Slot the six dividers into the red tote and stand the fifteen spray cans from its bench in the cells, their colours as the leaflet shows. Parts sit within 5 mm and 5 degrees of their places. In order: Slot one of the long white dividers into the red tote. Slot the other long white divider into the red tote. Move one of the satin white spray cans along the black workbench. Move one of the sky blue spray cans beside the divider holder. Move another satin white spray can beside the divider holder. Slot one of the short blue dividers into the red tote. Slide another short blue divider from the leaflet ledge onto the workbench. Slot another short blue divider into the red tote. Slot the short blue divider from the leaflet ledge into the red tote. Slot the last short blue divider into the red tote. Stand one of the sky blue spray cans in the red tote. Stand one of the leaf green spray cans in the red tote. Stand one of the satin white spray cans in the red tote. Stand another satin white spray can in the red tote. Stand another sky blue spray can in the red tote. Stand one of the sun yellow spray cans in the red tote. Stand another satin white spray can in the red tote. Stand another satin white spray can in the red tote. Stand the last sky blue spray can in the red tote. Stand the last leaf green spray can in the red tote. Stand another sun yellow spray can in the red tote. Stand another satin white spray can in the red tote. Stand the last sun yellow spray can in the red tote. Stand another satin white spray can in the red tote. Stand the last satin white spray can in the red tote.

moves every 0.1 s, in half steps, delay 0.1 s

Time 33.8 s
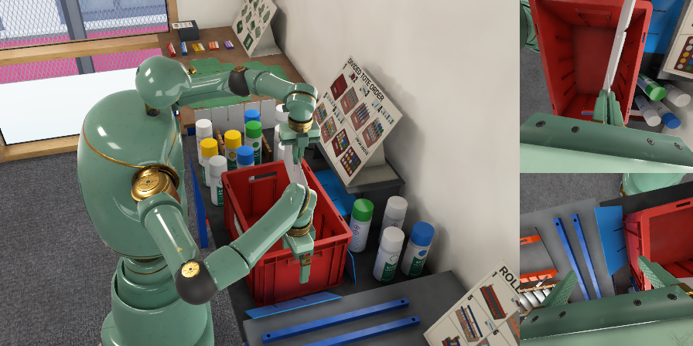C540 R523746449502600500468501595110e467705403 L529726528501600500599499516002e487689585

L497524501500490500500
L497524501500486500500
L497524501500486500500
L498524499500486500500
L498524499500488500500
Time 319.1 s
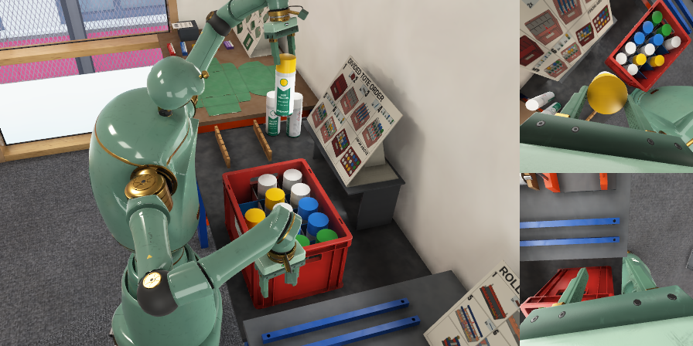C540 R512746429500600499411499455068e449706396 L519681599514596474426492433063e466670652

L455498395497532501500
L459496392497532501500
L466496392497532501500
L472496390497532501500e540474447
L477496389497532501500
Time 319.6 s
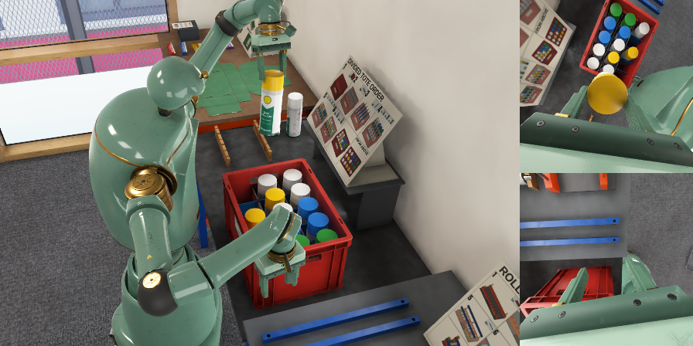C540 R512746429500600499411499455068e449706396 L510681574506595469411491456063e474666645

L482496389500532500500
L489498389500532500500
L496498389497532501500
L501496389497530501500
L504498391497530501500
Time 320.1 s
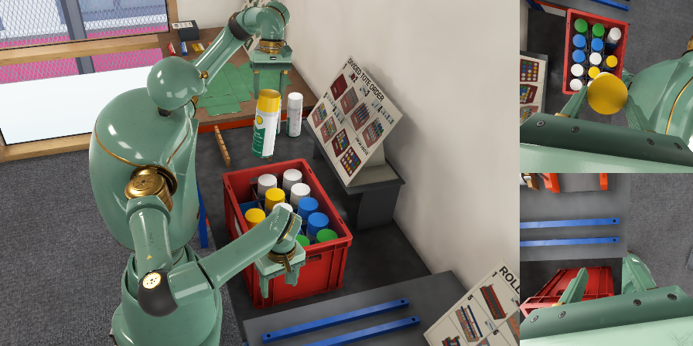C540 R512746429500600499411499455068e449706396 L507681544495595468402490484063e486660625

L507504390497530501500
L507510390497532501500
L508520393497532501500
L507534397497530501500
L507552409497530501500
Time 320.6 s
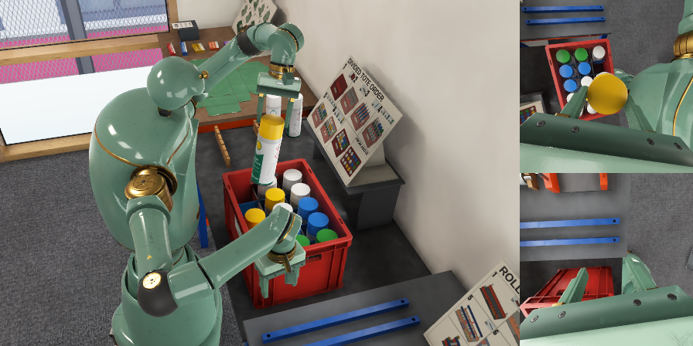C540 R512746429500600499411499455068e449706396 L509686512484594470402489515063e496661591

L505568424497528501500
L504584446497522501500
L502588466499518502500
L499572483499512502500
L497548494500506500500
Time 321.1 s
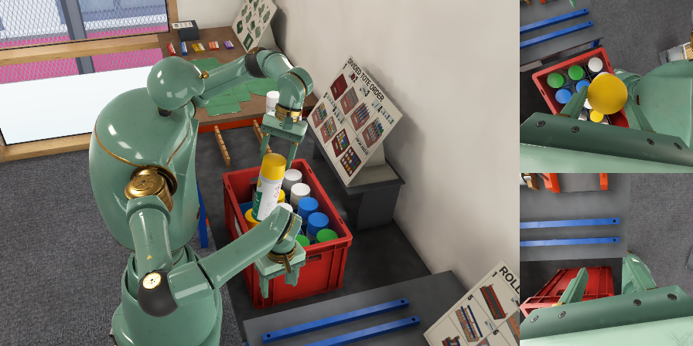C540 R512746429500600499411499455068e449706396 L511705499478594473407488534063e501670581

L497524501
L498508503
hold
L499496502499500502500
hold
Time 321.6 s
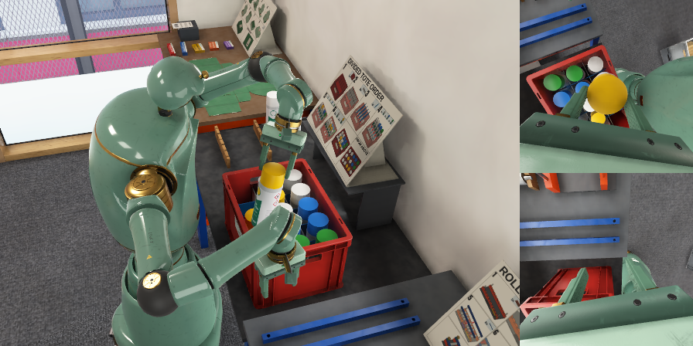C540 R512746429500600499411499455068e448706396 L511711498478594473407488535063e503674581

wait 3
L497496501
hold
L497496501
hold
hold
L498518499500500500500
L499540497501502498500
L501558498
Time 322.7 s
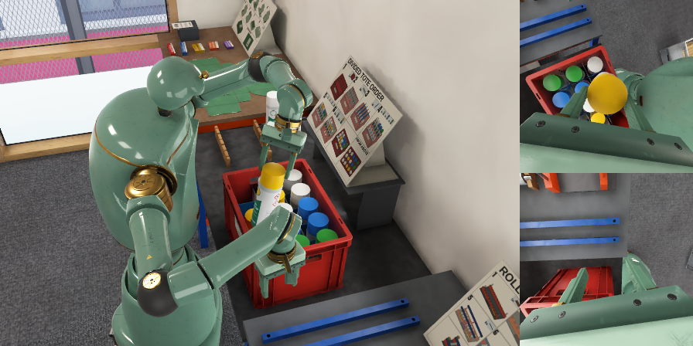C540 R512746429500600499411499455068e448706396 L510714498478594473407489535063e504676581

L500564500
L498566503e513528510
L496564502502500501500e511526504
L493560500502500497500
L485562498502500492500
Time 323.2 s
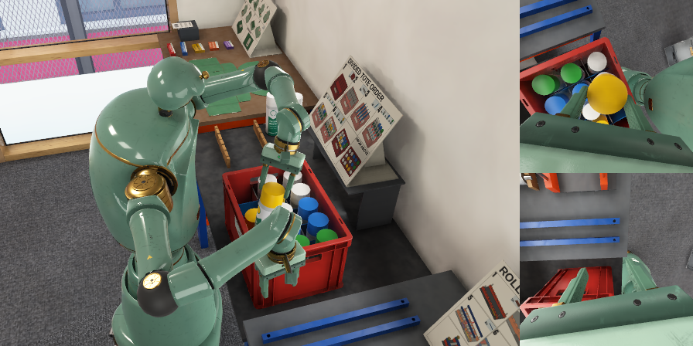C540 R512746429500600499411499455068e449706396 L511730498479594474407489536063e507683583

L473572495505500487500
L466580491506500482500
L472580493506500485500
L481576496505502491500
L491564499
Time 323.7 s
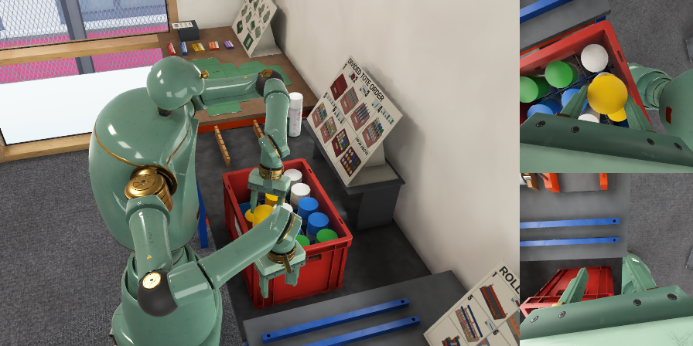C540 R512746429500600499411499455068e448706396 L504753496492597479406500535063e509691579

L496552502
L499544502
L497540501
L497530501
L499520502
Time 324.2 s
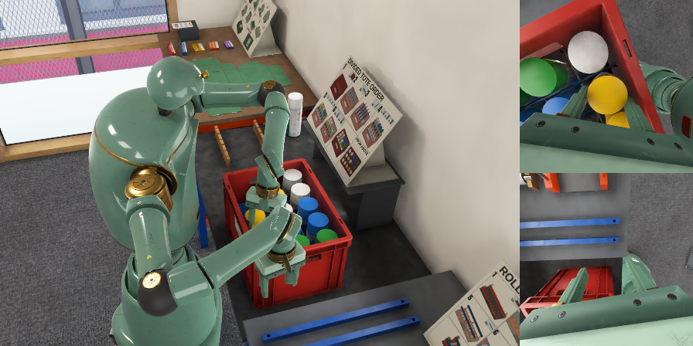C540 R512746429500600499411499455068e448706396 L504766496492597479407501536063e510697578

L499510502
hold
hold
hold
L500498500
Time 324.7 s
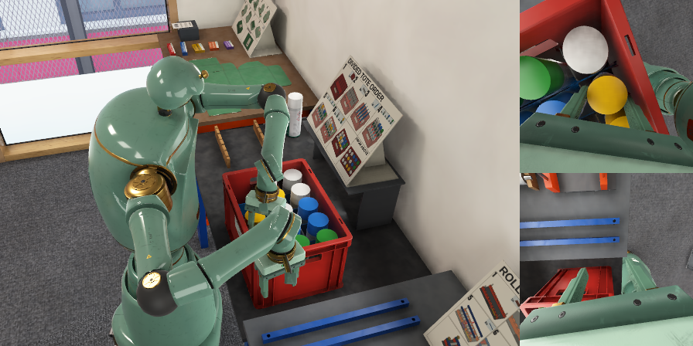C540 R512746429500600499411499455068e448706396 L503769496493597479407501536063e510699578

hold
hold
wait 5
L500498500500500500510
L500498500500500500503
L499494502
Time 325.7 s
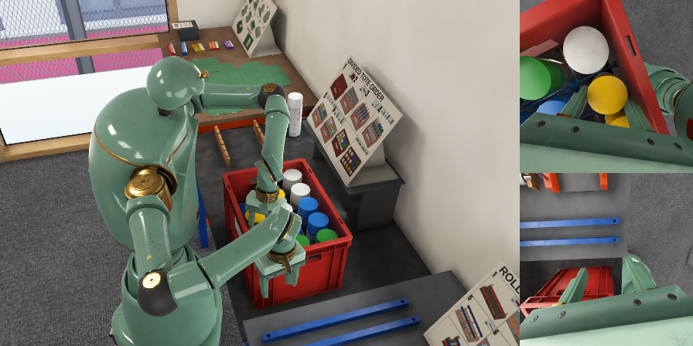C540 R512746429500600499411499455068e448706396 L504769496492597479407500536071e510699577

L499472502
L500448504
L501434514500498500500
L501436533501494498500
L503460569503490499500
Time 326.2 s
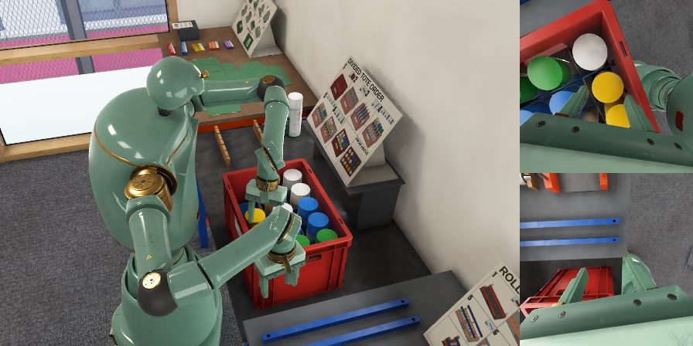C540 R512746429500600499411499455068e448706396 L504756499493598479406501534066e510691582

L505486598503488502503
L505500612503486502500
L506502615504484500504
L505500612506484501500
L505500612506484501505
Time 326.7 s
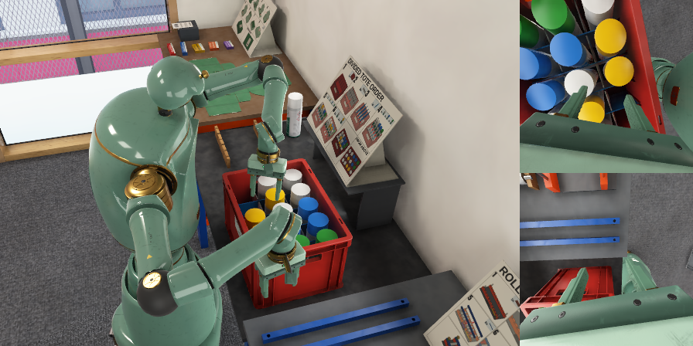C540 R512746429500600499411499455068e448706396 L506754528496598481402500521070e508688609

L506502615506484501500
L506500615506484501500
L504500614505484503500
L504500614505486503503
L506502615506486501500
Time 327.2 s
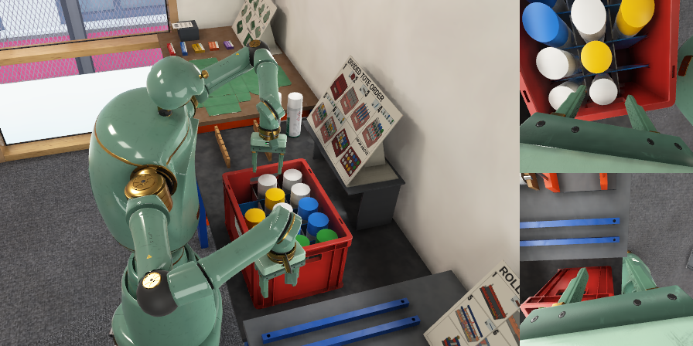C540 R512746429500600499411499455068e448706396 L508754558497599483400498507074e495688637

L506502615506484501500
L507500613504484500500
L505500612504484500500e421514567
L504500614506484501500e418512561
L506500615506484501503
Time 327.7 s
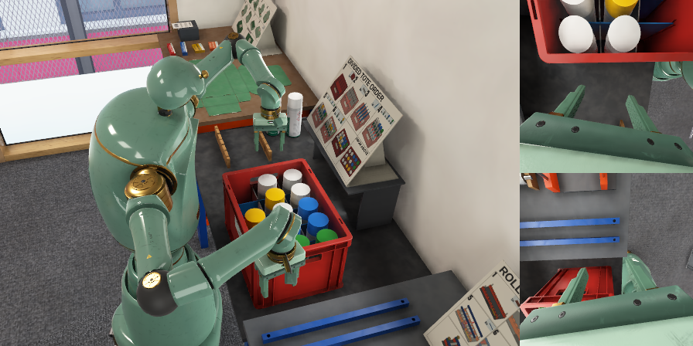C540 R512746429500600499411499455068e448706396 L510754589499599486400498492074e474692658

L506500615506486501500
L506502615506486501500
L506502615506484501500
L504500614506484501500
L504500614506484501500
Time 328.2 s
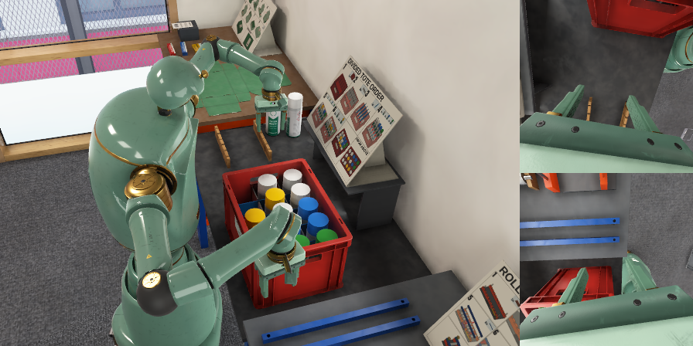C540 R512746429500600499411499455068e448705396 L512754619500599489402498478077e454702669

L506500615506484501504
L506500615506484501500
L506500615507484500500
L506500615507484500500
L506502615508484502500
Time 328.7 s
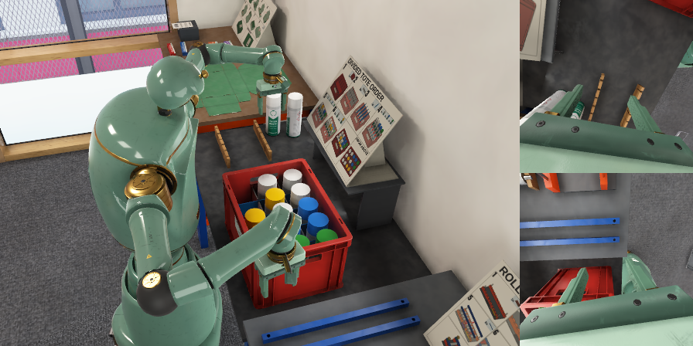C540 R512746429500600499411499455068e448705396 L514754650502600493407499464081e443709671

L506502615506484501500
L506500615506484501503
L506500615506484501500
L506500615506484501504
L506500615506484501500
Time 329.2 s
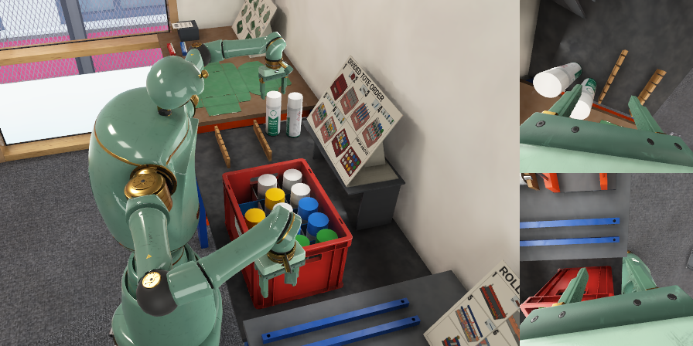C540 R512746429500600499411499455068e448705396 L516754680501600496413499450085e444708671

L506500608507486500500
L504500588507490500500
L502498564504492500500
L501498533
hold
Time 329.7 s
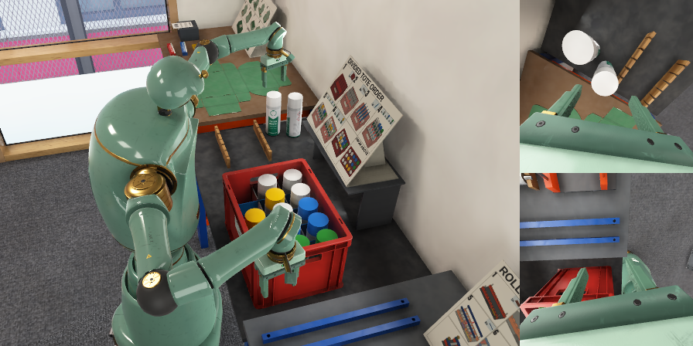C540 R512746429500600499411499455068e448705396 L517754700501600499418500443085e451705670

L499500502
hold
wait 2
L500500500
L501502498
hold
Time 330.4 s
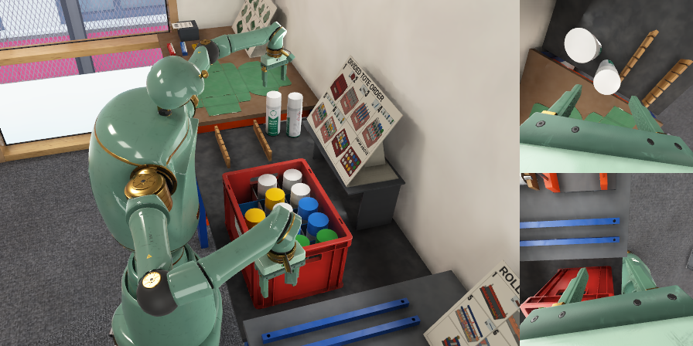C540 R512746429500600499411499455068e448705396 L517755700501600500418500443085e451705669

hold
L500502500
L499522502
L497546501502498501500
L496566502
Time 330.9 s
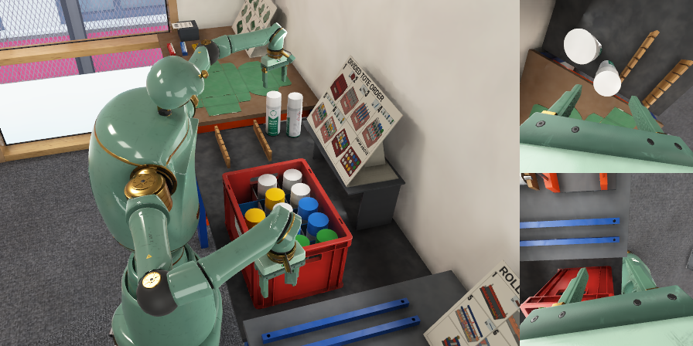C540 R512746429500600499411499455068e448705396 L517758700500600500418500442085e451706669

L496574502
L497560501
L498540499501500498460
L500520500501500498460
L498508499498500499460
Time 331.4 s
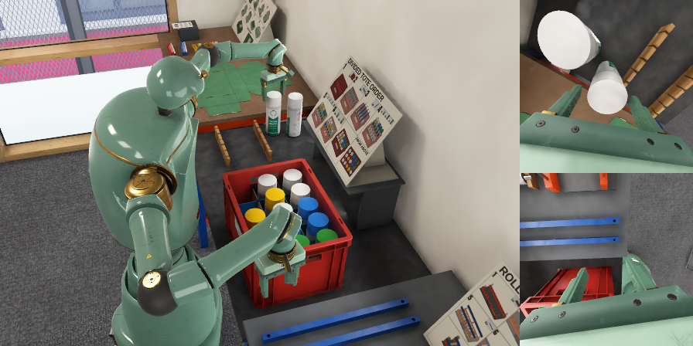C540 R512746429500600499411499455068e448705396 L517773700500600501419501442068e452708669

L500502500498500499490
L500502500500500500490
L500502500500500500490
hold
hold
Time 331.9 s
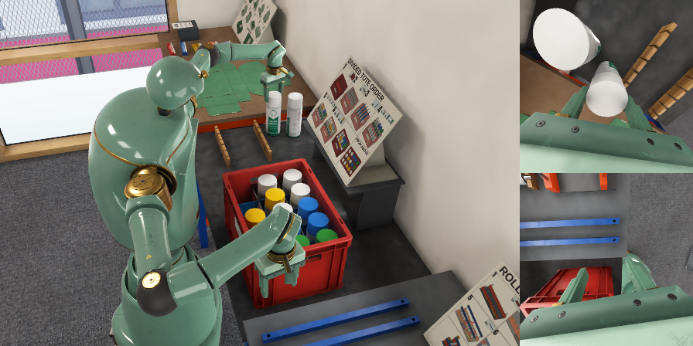C540 R512746429500600499411499455068e448705396 L517774700500600501419501442063e452708669

hold
L500474500498500499500
L500442500
L501408498498500499500
L500390493498502499500
L502384485498504499500
